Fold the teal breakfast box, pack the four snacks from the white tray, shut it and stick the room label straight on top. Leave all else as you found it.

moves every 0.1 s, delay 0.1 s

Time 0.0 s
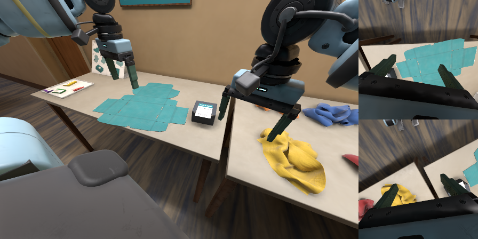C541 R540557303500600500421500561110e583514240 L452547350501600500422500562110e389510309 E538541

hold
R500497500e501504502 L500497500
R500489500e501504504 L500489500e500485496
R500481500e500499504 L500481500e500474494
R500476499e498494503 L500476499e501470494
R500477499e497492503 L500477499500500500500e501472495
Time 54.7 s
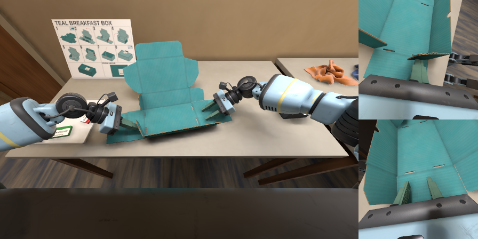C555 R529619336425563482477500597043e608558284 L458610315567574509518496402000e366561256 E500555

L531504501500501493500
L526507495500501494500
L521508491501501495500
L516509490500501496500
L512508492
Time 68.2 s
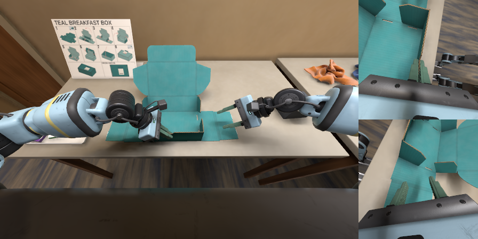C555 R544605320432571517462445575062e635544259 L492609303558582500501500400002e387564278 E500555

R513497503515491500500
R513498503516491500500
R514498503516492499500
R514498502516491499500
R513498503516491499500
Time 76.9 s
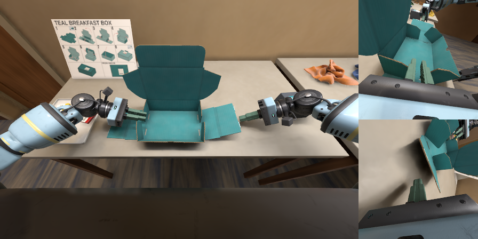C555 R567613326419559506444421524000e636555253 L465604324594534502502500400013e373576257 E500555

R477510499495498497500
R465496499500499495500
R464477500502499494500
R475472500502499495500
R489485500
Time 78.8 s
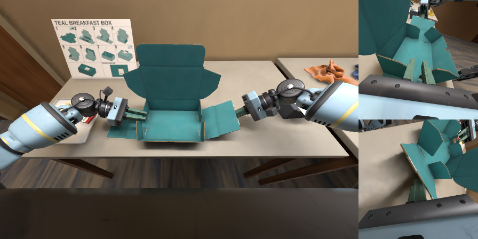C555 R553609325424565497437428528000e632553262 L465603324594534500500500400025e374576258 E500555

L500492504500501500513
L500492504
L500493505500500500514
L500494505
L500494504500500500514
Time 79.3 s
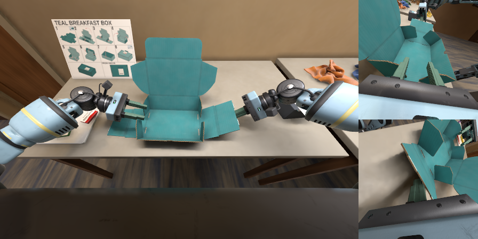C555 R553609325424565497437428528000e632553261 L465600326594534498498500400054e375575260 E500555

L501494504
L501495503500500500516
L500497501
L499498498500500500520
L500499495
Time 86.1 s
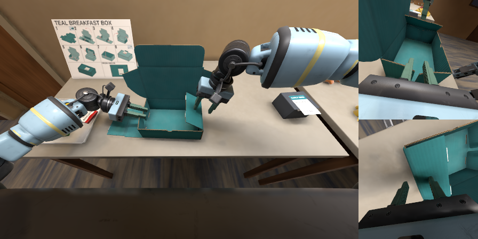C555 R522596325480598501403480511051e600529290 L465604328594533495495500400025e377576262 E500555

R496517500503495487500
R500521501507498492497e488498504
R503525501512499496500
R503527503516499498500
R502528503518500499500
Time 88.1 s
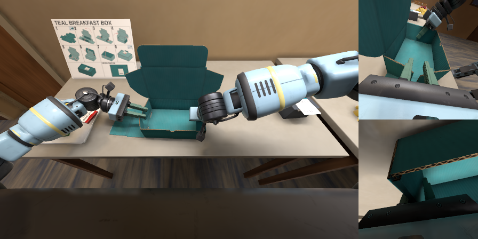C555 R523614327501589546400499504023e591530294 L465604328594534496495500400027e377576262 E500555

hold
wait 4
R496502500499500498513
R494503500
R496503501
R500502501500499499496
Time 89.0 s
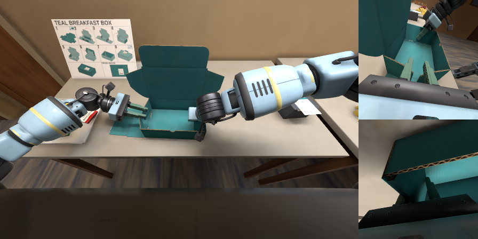C555 R521615327502589545400500504037e589530295 L465604328594534496495500400027e377576262 E500555

R503501500
R506498500500500500490
R507496500
R506496500500500500497
R502499501
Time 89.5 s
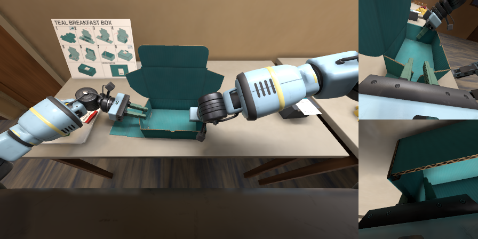C555 R523614327501589545400500503026e591530294 L465604328594534496495500400027e377576262 E500555

R498501501500500499490
R497502501500500500490
R497503501500500500490
R498503500500500499490
R498502500500500499490
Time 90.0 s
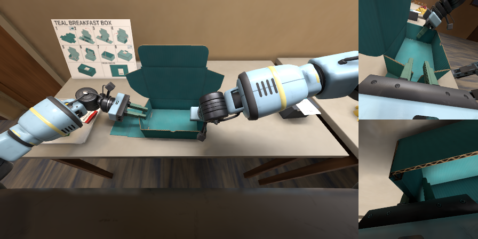C555 R523614327501589545400499503022e592530294 L465604328594534496495500400027e377576262 E500555

R498501500
hold
hold
hold
hold
hold
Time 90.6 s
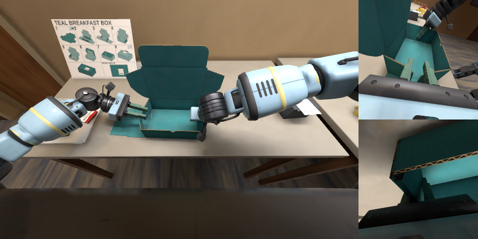C555 R523614327501589545400499504020e592530294 L465604328594534496495500400027e377576262 E500555

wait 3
R495502501500500498515e491498503
R492503501e488497504
R495503501
R501503500500500500496
R504501500
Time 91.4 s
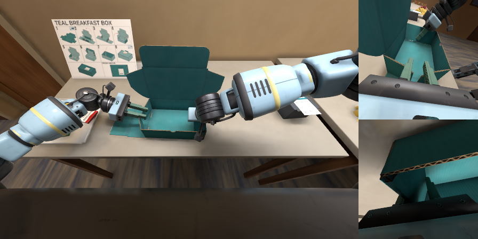C555 R522615327502589546400500504035e589530294 L465604328594534496495500400027e377576262 E500555

R506499500500500500492
R507496500500500499493
R506496500
R502498500
R499501501500500500474
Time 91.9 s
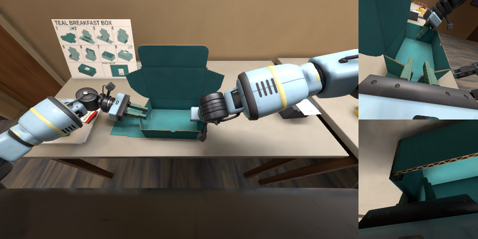C555 R524614327501589546400500503026e592529293 L465604328594534496495500400027e377576262 E500555

R498503501
hold
R498502500
R498502500
hold
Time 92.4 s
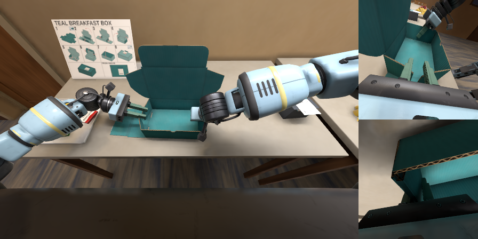C555 R524614327501589546400499503018e592529294 L465604328594534496495500400027e377576262 E500555

hold
hold
hold
hold
R497501500 L485489502500500501473
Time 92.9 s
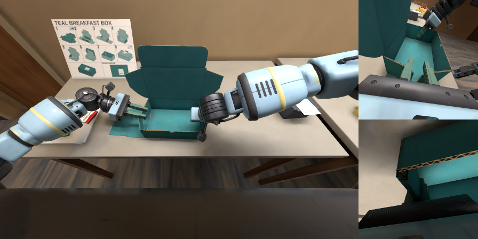C555 R524615327502589546400500504008e591530294 L465604328594534496495500400026e377576262 E500555

R497503500 L471476503502501501500
L469478503508504501500
L475491502513508503500
L477499502515509504500
L477502501516509504500
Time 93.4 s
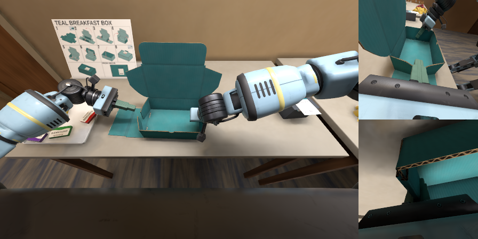C555 R523615327501589546400500503008e591530294 L453597329593537494489510401000e373572260 E500555

L477503501516509503500
L477503501516509503500
L477504501516509504500
L477505501516509504500
L478506501516509504500
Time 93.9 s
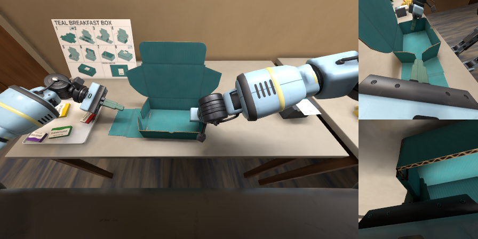C555 R523615327501589546400500503008e591530294 L441598329588546491471538412000e372570259 E500555

L479508501516509504500
L479509501516509504500
L479510501516509504500
L480512501516509504500e497497498
L481514501515509504500e497497498
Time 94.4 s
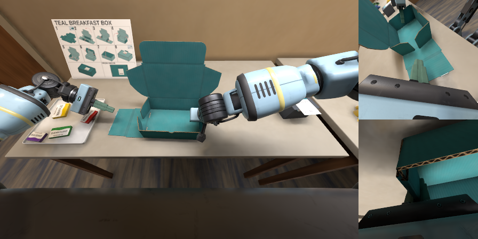C555 R523615327501589546400500503008e591530294 L429602330583555492454559434000e371569258 E500555

L481514501515509504500
L481514501516509504500
L482514501516509503500
L483513501515509503500
L490508501509505502500
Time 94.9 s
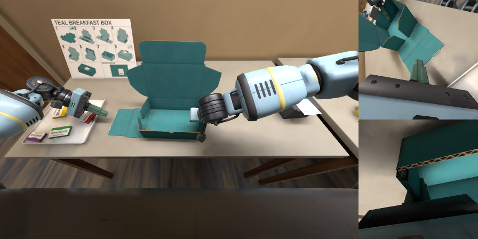C555 R523615327501589546400500503008e591530294 L417610330578563496440572465000e369569255 E500555

L496503500503502501500
L500501500
hold
hold
hold
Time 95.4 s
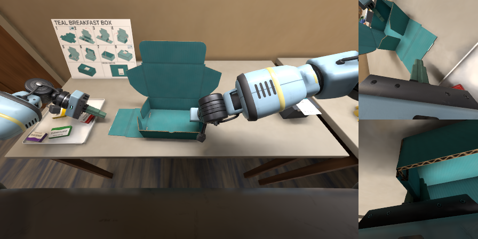C555 R523615327501589546400500503008e591530294 L416612330577564497438573472000e369569255 E500555

R502502500499500507500
R504502500500500514500
R505502500500500517500
R505502500500500516500 L503501500
R503502500500501510500 L514501499
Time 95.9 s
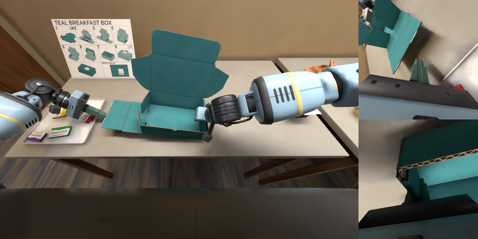C555 R525615327484587546402480503008e601533290 L416612330577564497438573472000e369569255 E500555

L527501498
R500502500499500501500 L532500499
R500502500499500499500 L531499499
R498502500499500493500 L521495499
R497502500499500487500 L510490500
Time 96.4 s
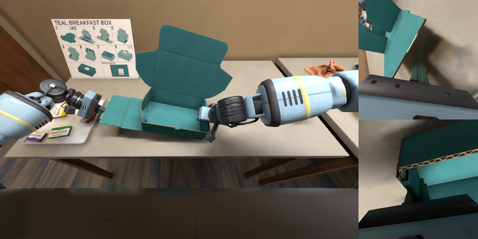C555 R525615327483587547402479503008e603534289 L431611329577564496438573472000e370571256 E500555

R496502500498500484500e465487515 L505487500
R496502500499500484500 L508485500501500501500
R497502500499500489500 L518476500503502508500
L529468499504504515500
L536467498505505517500
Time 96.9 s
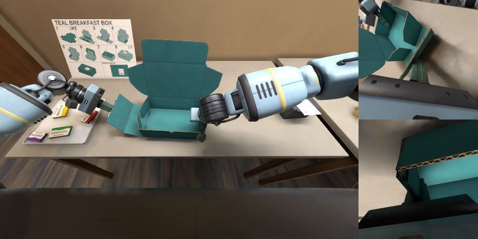C555 R523615327498589546400497503009e593530293 L439600329568573497429566476000e371566260 E500555

L537475498505505518516
L535485499504506518500
L534494499504506518532e524488532
L533502499504506518500e526489530
L530507498503506518522
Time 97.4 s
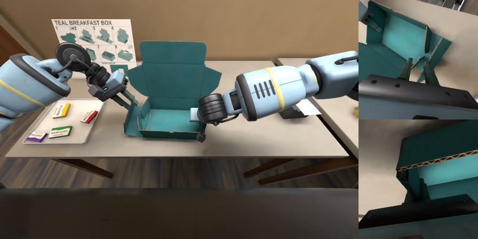C555 R523615327502589546400500503008e591530294 L456593328542591498410542488036e379561272 E500555

L519511499502506518500
L509513500502507518500
L505513501502507518500
L504514500502506517494
L503516500505504512500
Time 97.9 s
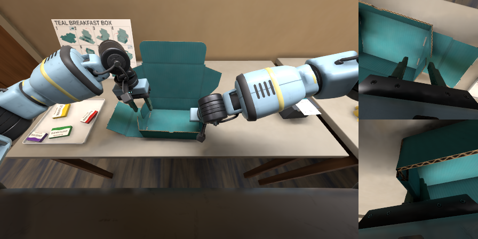C555 R523615327502589546400500503008e591530294 L464600328506600500400506502046e396557287 E500555

L501518501509502506500
L499522502513501502500
L498525503517500500496
L499525503518500499500
L499523503518500499494
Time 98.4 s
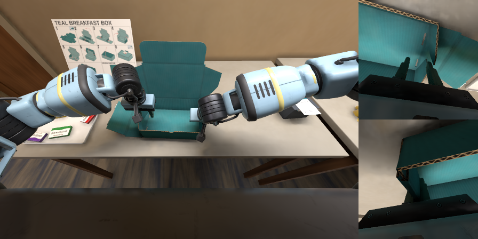C555 R523615327502589546400500503008e591530294 L464610329501598522400500504042e394560285 E500555

L500518503517500499500
L503518500514501498495
L503513499508501497500
L495500503503500498493
L493495502
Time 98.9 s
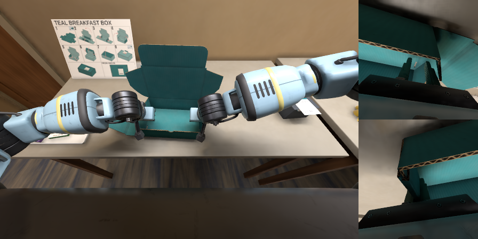C555 R523615327502589546400500504009e590530294 L463615330501589545400499504027e389565279 E500555

L494495501
L499498500
L503501500500500500474
L504502500
L502503501
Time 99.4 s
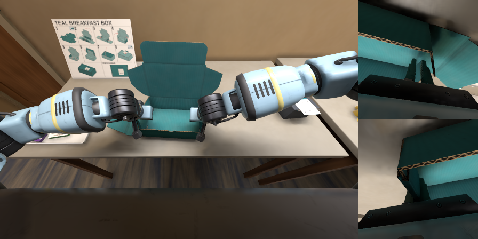C555 R524615327502589546400500505008e591530294 L462614330502589545400500504005e388565279 E500555

hold
hold
hold
L500485500
L500469499
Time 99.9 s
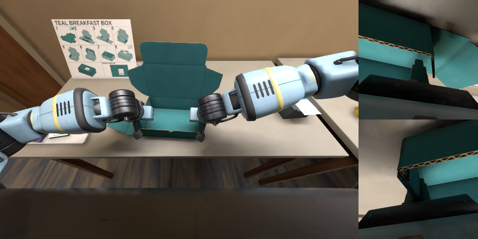C555 R523615327502589546400500505008e591530294 L462612330502589545400500504000e388564279 E500555

L500461498
L499464497500499500500
L496476499497493497500
L492491500493488494500
L490497502492485493500
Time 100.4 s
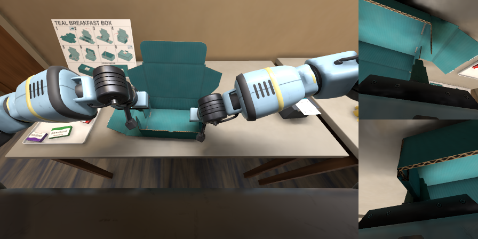C555 R523615327502589546400500504008e590530294 L460597329502591541400505495000e387557280 E500555

L490498502492484493500
L490498502491484493500
L490498502491484493540
L490498502492485493540
L491499502492485493537
